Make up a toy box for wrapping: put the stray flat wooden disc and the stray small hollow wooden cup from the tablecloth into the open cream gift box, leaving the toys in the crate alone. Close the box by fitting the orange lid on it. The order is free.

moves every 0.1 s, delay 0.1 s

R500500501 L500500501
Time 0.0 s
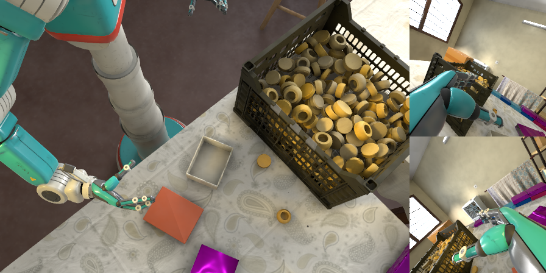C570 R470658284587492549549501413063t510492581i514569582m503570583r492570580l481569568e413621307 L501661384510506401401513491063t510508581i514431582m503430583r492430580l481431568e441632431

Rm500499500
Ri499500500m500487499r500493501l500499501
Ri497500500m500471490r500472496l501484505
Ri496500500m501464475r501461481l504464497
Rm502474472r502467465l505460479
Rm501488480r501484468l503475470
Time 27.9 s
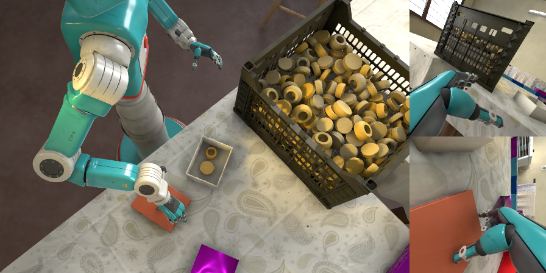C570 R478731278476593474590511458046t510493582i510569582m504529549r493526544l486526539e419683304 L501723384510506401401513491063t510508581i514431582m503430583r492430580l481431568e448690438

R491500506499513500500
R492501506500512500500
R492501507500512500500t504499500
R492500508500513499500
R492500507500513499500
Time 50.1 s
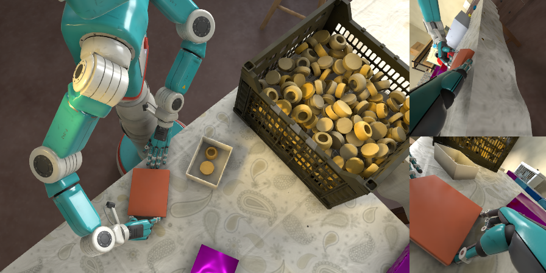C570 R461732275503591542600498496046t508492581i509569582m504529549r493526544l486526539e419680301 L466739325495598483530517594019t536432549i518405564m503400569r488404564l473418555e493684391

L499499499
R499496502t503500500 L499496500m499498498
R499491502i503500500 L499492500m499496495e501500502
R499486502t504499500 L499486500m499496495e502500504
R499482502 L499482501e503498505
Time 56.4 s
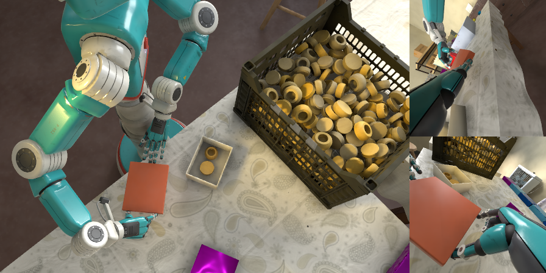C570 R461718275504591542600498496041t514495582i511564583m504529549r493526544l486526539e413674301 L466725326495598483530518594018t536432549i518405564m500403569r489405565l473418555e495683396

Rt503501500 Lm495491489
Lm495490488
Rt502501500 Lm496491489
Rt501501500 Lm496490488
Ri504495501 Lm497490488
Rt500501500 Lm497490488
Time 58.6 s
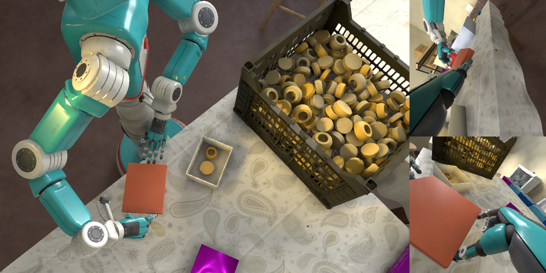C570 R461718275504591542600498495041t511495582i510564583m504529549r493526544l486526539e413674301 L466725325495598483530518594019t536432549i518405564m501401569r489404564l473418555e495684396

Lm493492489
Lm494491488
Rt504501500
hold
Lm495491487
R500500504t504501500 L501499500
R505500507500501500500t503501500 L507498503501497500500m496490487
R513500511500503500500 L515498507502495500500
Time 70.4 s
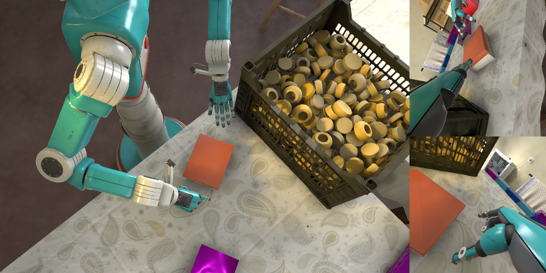C570 R494718288517594529591496459046t510492581i510568582m504529549r493526544l486526539e421683302 L509720353503600496490504599020t536432549i518404562m503399568r488404564l473418555e504668421

R495484492 L496479511
L498488506
R499497499
L499500501
hold
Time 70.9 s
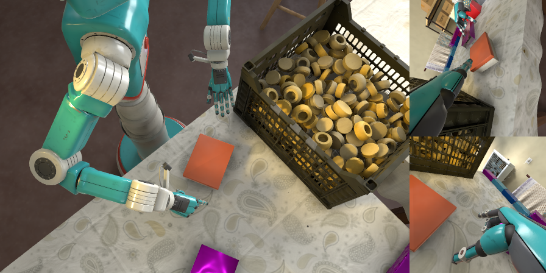C570 R492713285517594529591496459046t510492581i510568582m504529549r493526544l486526539e419680299 L508713356503600496490504599020t536432549i517405564m503399568r488404564l473418555e504662426

hold
hold
hold
hold
hold
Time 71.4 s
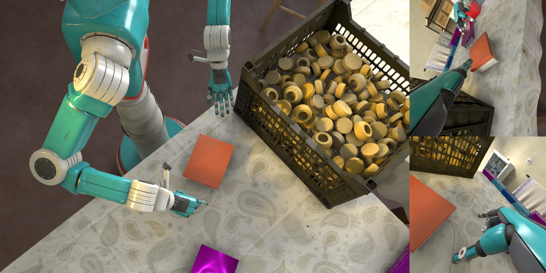C570 R492713285517594529591496459046t510492581i510568582m504529549r493526544l486526539e419680299 L508713356503600496490504599020t536432549i517405564m503399568r488404564l473418555e504663426

hold
hold
hold
hold
hold
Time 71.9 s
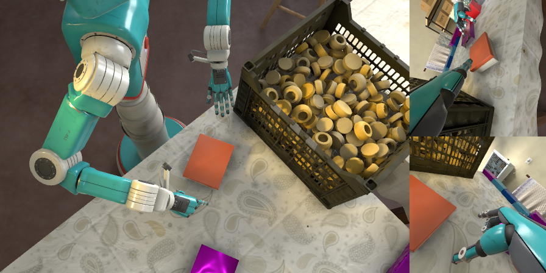C570 R492713285517594529591496459046t510492581i510568582m504529549r493526544l486526539e419680299 L508713356503600496490504599020t536432549i517405564m503399568r488404564l473418555e504663426

done
